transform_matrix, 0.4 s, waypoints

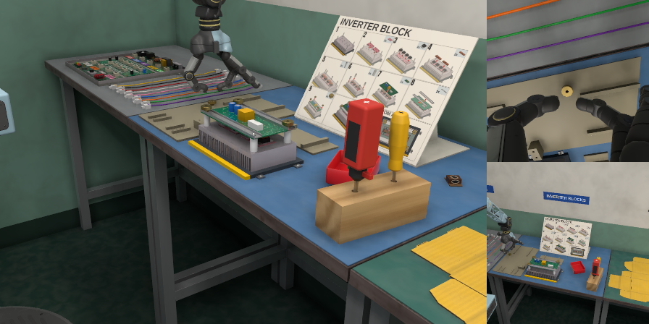R 780 71 46, 1 -1 -100, 94 -35 1, 26, tips 0 -26 158, 30 124 157, 0 24 160, -30 125 157. Base. Camera -87 -1140 457, 58 71 -40, 78 -63 0
matrix: 0.349 0.937 0.012 0.780 0.937 -0.349 -0.006 0.071 -0.002 0.013 -1.000 0.046; gripper: 0.026; thumb: 0.000 -0.026 0.158; index: 0.030 0.124 0.157; middle: 0.000 0.024 0.160; ring: -0.030 0.125 0.157
base: 0.000 0.000 0.000

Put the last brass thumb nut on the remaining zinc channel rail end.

matrix: 0.352 0.936 0.012 0.779 0.936 -0.352 -0.006 0.073 -0.001 0.013 -1.000 0.013; gripper: 0.027; ring: -0.030 0.124 0.157
